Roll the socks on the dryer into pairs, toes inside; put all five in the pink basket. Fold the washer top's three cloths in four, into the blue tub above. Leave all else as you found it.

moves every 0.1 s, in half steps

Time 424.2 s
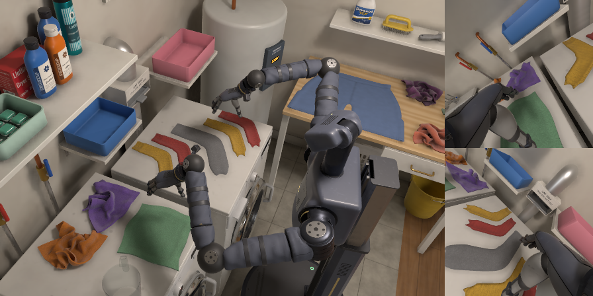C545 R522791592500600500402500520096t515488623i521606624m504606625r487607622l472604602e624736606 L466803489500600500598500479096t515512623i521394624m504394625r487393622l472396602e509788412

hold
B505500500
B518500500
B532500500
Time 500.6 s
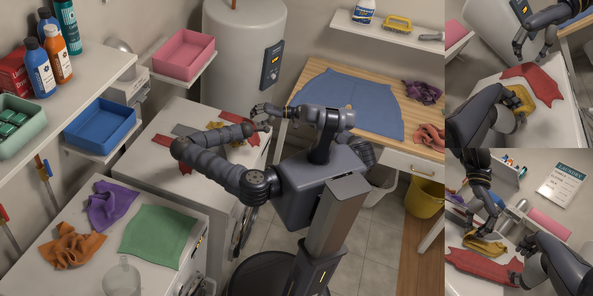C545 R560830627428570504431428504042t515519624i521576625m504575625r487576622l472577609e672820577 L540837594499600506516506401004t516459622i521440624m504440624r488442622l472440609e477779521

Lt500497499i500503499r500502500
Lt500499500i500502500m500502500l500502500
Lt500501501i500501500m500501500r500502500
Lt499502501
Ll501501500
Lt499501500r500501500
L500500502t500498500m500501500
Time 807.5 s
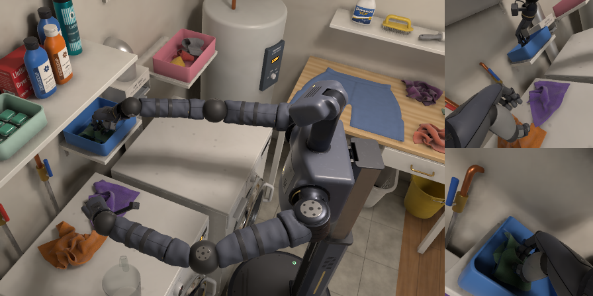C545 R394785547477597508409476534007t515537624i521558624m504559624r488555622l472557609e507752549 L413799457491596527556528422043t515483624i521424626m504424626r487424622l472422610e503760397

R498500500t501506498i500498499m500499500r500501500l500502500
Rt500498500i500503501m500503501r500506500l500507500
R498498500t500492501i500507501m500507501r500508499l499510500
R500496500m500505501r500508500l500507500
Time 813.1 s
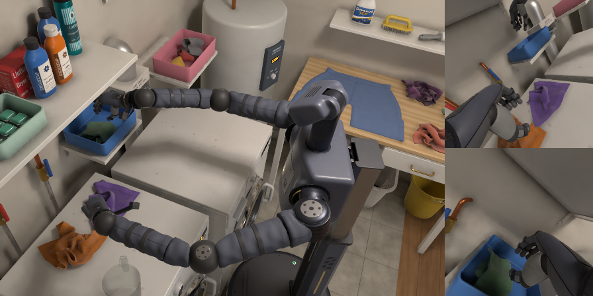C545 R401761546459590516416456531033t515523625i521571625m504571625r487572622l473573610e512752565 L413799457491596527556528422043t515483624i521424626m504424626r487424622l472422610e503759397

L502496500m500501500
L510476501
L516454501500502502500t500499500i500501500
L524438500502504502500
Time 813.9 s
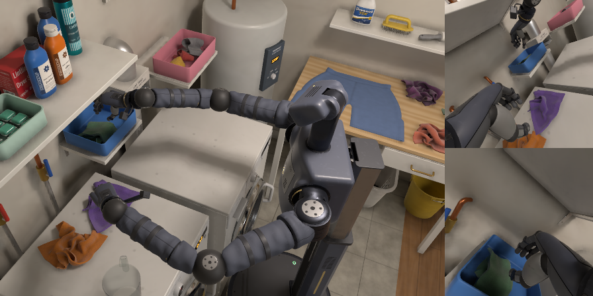C545 R401762546459590515416456531033t515523625i521571625m504571625r487572622l473573610e512752565 L424780458488595529550531419042t515482624i521425626m504424626r487424622l472422610e507752384

L574452501502510504500
L580454502504510506500
L583456504504512506500
L578462502502512504500
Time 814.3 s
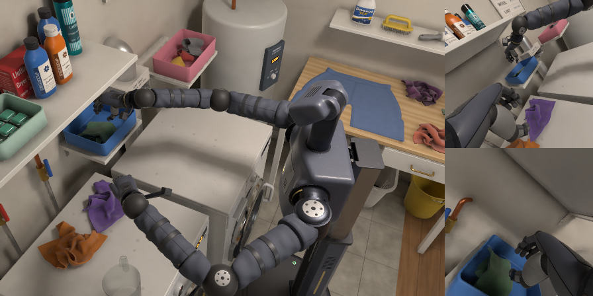C545 R401762546459590516416456531033t515523625i521571625m504571625r487572622l473573610e512752565 L441770459486594532542535416042t515482624i521425626m504424626r487424622l472422610e515750372

L570468503502510504500e527484464
L556476502502508504500
L538482501502506502500
L520488501
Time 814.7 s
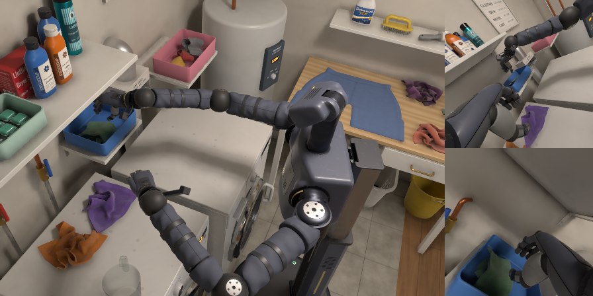C545 R401761546459590516416456531033t515523625i521571625m504571625r487572622l473573610e512753565 L454764459485593534536538415042t515482624i521425626m504424626r487424622l472422610e520748365

hold
R500500500
hold
hold
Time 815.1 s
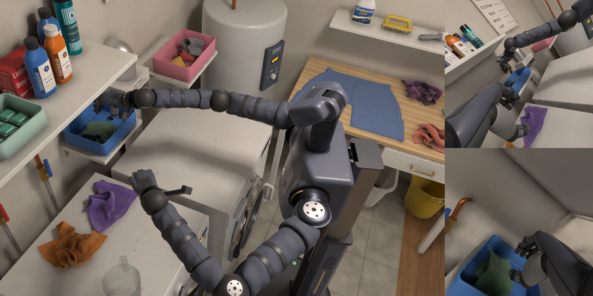C545 R401762546459590516416456531033t515523625i521571625m504571625r487572622l473573610e512752565 L454764459485593535536537414042t515482624i521425626m504424626r487424622l472422610e520748365

R502500504 B500500501
R502500506 L500500496 B500500503
R502500506500502500500 L502500494 B500500506
R503500508 L501500490500498500500 B500500508
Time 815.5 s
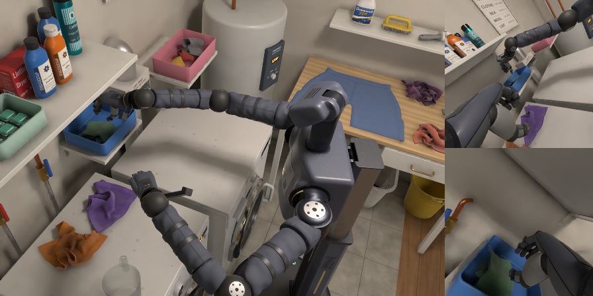C545 R400762545459590515416456531033t515523625i521571625m504571625r487572622l473573610e511753565 L455764457485593534537537415042t515482624i521425626m504424626r487424622l472422610e521748364

R505500512500502500500 L501500488 B500500510
R507498518500502500500 L501500490500498500500 B500500512
R510498525500504500500 L504500494500498500500 B500500513
R510500531500504500500 L504500494500498500500 B500500515
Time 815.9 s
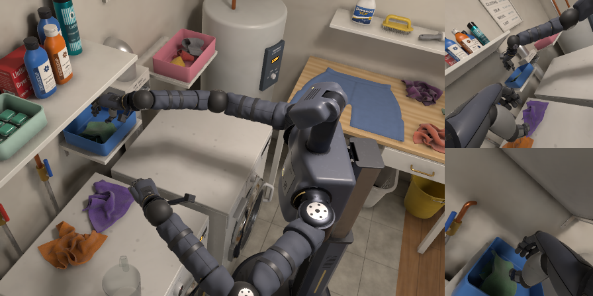C545 R400761543458590515415456530033t515523625i521571625m504571625r487572622l473573610e509753564 L456764449483593534541537417042t515482624i521425626m504424626r487424622l472422610e527748360

R513500535500504500500 L502500494500498500500 B500500517
R513500539500506500500 L501498492 B500500518
R515500543500508500500 L501500492 B500500519
R518500549500508500500 L502500494500498500500 B500500520
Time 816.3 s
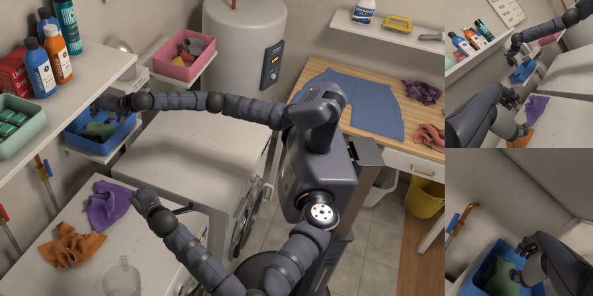C545 R399761540458590514415456529033t515523625i521571625m504571625r487572622l473573610e507754565 L458764439481593532547538420042t515482624i521425626m504424626r487424622l472422610e535748355

R518500551500506500500 L502500494 B500500521
R518500555500508500500 L504498496 B500500522
R518500557500508500500e519498539 L504500496 B500500523
R518500557500508500500 L502500496 B500500523
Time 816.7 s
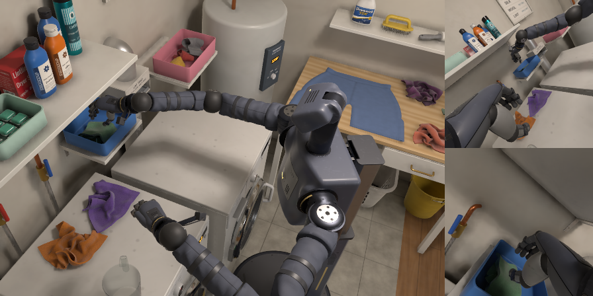C545 R398761539458590514415456528033t515523625i521571625m504571625r487572622l473573610e504755567 L462764428479593531553537424042t515482624i521425626m504424626r487424622l472422610e544748350

R520498559500508500500 B500500523
R521500563500510498500 B500500524
R521500563500510500500 B500500523
R521500561500508500500 B500500523
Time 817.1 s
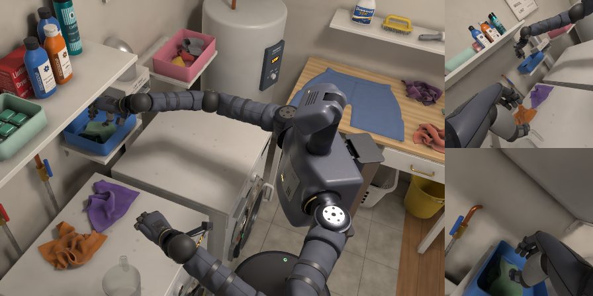C545 R398761538458590514415456528033t515523625i521571625m504571625r487572622l473573610e502756568 L465764418476593529558538428042t515482624i521425626m504424626r487424622l472422610e554748346

R521500563500508500500 B500500522
R521500563500508500500 L500500502 B500500521
R521500561500510500500 L498500504 B500500520
R518500559500510498500e523492536 L498500506 B500500519
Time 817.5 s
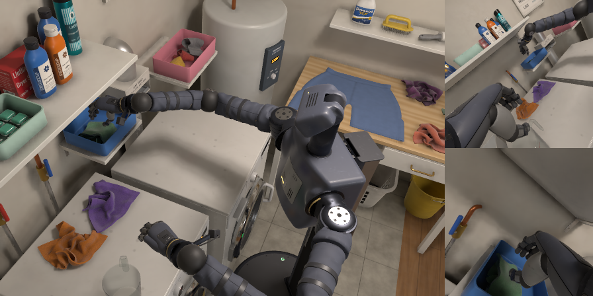C545 R398762538458590514415456528033t515523625i521571625m504571625r487572622l473573610e501757570 L469764410475593528563537432042t515482624i521425626m504424626r487424622l472422610e562748344

R518500555500508498500e521490535 L498500504 B500500517
R518498551500506500500 L498500504500502500500 B500500516
R516500547500506500500 L496498506 B500500515
R513500543500506500500 L496498506 B500500513
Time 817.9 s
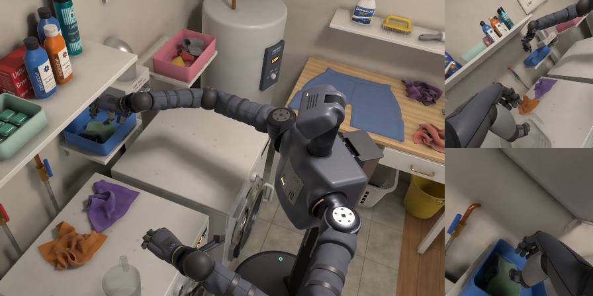C545 R399761540458590514415456528033t515523625i521571625m504571625r487572622l473573610e501756572 L472764405474593527566538434042t515482624i521425626m504424626r487424622l472422610e568748342

R513500539500506500500 L496500506 B500500510
R513500535500506500500 L497500508500502500500 B500500509
R510500531500504500500 L497500508 B500500507
R508500523500504500500 L497500508500502500500 B500500505
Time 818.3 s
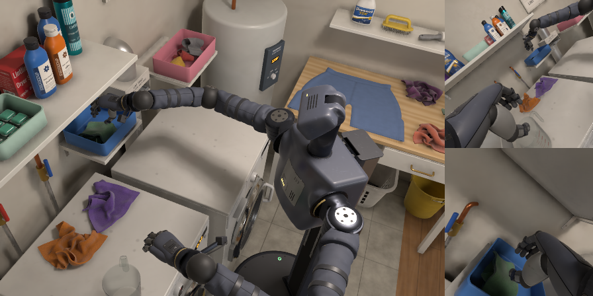C545 R399762542458590514415456529033t515523625i521571625m504571625r487572622l473573610e501756574 L473764403473593526567538435042t515482624i521425626m504424626r487424622l472422610e570748342

R505500520 L495500508500502500500
R505500516500502500500 L495500508500502500500
R505500514 L497500508
R505498510500502500500 L496500506500502500500
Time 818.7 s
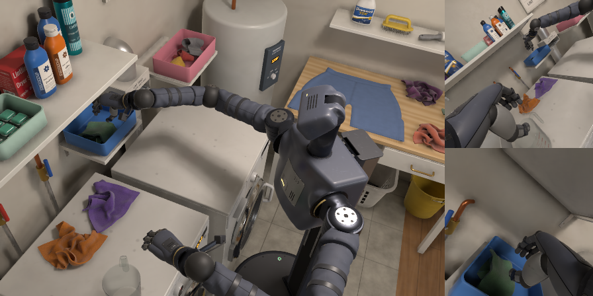C545 R400762545458590515416456531033t515523625i521571625m504571625r487572622l473573610e503756576 L472764405474593526566537435042t515482624i521425626m504424626r487424622l472422610e569748343

R502498504
hold
hold
hold
hold
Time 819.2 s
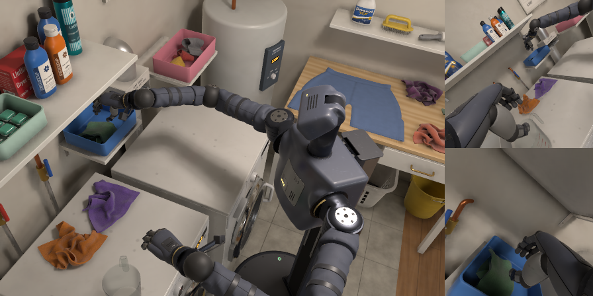C545 R400761545458590515416456531033t515523625i521571625m504571625r487572622l473573610e503756576 L472764405474593527565538434042t515482624i521425626m504424626r487424622l472422610e568748343

R488512507498500496500t500499500i500501500m500501500r500501500l500501500
R477524512493498492500t500498500i500502500m500502500l500502500
R467534514491496491500
R461542517489496489500t500498500r500501500l500502500
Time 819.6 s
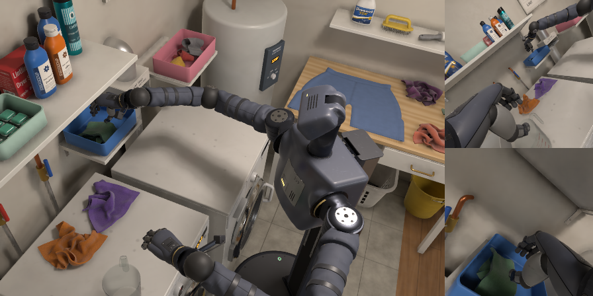C545 R396766547463592511413461531036t515521625i521572625m504573625r487573622l473575610e502757574 L472764405474593527565538434042t515482624i521425626m504424626r487424622l472422610e568748343

R463544517489498489500i500501500
R469542514489498489500
R479538510489498487500
R484534505489498487500m500501500r500501500
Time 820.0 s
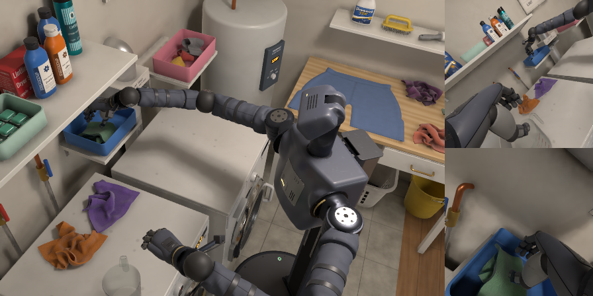C545 R389776550472596502409473532038t515520625i521573625m504573625r487573622l473576610e498758569 L472764405474593527565537434042t515482624i521425626m504424626r487424622l472422610e568748343

R488532505489500489500
R488530503489500489500
R490528503491500487500
R492526501493500486500t500499500i500501500l500501500
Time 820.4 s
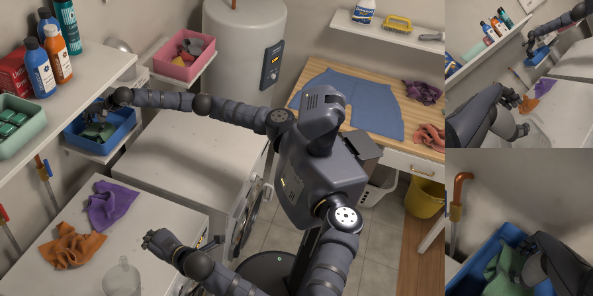C545 R387783550482598494407485534038t515520624i521573625m504574625r487574622l473576610e495758563 L472764405474593527565537434042t515482624i521425626m504424626r487424622l472422610e568748343

R494524500493500484500
R496522502495500482500t500498500r500501500
R496522500495500484500
R496516500497500488500t501500500i500498500m500498500r500498500l500498500
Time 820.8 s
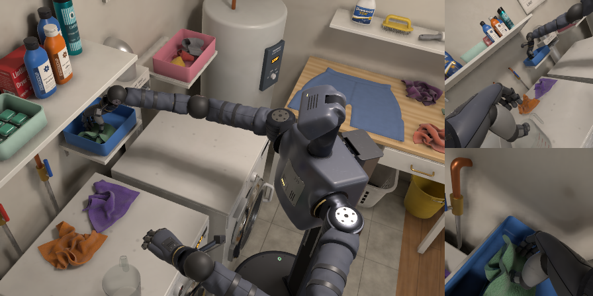C545 R386787550494599489406498534038t514521624i521574625m504574625r487575622l473577610e491755556 L472764405474593527565538434042t515482624i521425626m504424626r487424622l472422610e568748343

R500508500t501504500m500499500r500494500l500494500
R502506500t501508499i500496500m500498500
R504506500t501511498i500495499m500498499
R504506500t501510498i500495499m500497499r500498500l500498500
